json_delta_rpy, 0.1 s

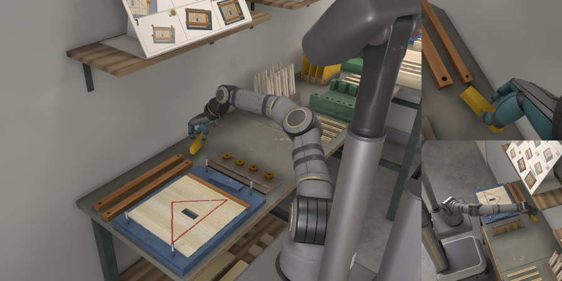R 614 -210 49, 0 0 -100, 96 29 0, 10, tips 13 23 104, 13 52 105, 5 37 58. Base. Camera -221 674 807, 56 -64 -53, -75 -66 -1

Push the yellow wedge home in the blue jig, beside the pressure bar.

{"arm": {"position": {"x": -3.7, "y": 14.8, "z": 4.0}, "rotation": {"roll": 0.0, "pitch": -0.1, "yaw": -4.3}, "grip": 0.00}}
